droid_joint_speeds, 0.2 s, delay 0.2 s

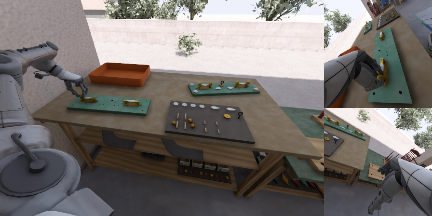R joints 16 136 -14 127 109 -36 36, 501 -450 255, 0 0 -100, 100 0 0, 104, tips 9 -10 133, 25 112 135, 7 113 135, -11 113 131. L joints 62 95 -81 42 152 -83 -91, 453 784 66, 0 0 -100, -69 72 0, 13, tips 16 -34 134, 26 -64 135, 6 -63 135, -11 -46 60. Torso joints 573. Base. Head 29 39. Camera 128 43 483, 68 38 -63, 49 -87 0

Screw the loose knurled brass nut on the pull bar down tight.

[-0.01, 0.00, 0.01, 0.00, 0.00, 0.00, 0.00, 0.00, 0.000, 0.000, 0.000, 0.000, 0.000, 0.000, 0.000, 0.000, 0.000, 0.000, 0.000, 0.000, -0.02, 0.64, -0.14, 1.42, -0.53, 1.68, 1.91, 0.84, -0.001, 0.013, 0.002, 0.002, -0.010, -0.002, 0.000, -0.011, -0.001, 0.000, 0.000, 0.000, 0.000, 0.000, 0.000, 0.00, 0.00, 0.00]
